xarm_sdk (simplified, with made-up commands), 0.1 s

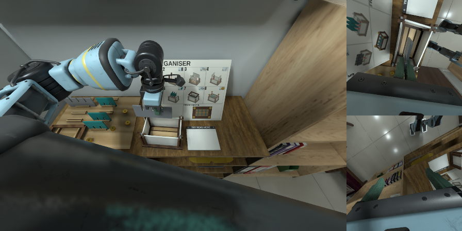R 290 -321 359, 0 0 -100, 0 100 0, 110. L 411 155 175, -1 1 -100, -98 -19 0, 4. Base. Head 15 53. Camera 141 19 542, 58 15 -80, 26 -97 0
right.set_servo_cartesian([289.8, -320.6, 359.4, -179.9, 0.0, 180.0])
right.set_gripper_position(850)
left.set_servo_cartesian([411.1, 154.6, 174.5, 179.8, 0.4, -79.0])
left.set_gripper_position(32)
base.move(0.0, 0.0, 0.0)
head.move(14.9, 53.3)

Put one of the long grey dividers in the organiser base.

right.set_servo_cartesian([289.7, -320.5, 359.3, -180.0, 0.0, 180.0])
left.set_servo_cartesian([413.7, 124.6, 161.7, 179.8, 0.1, -79.6])
left.set_gripper_position(1)
base.move(0.0, 0.1, 0.0)
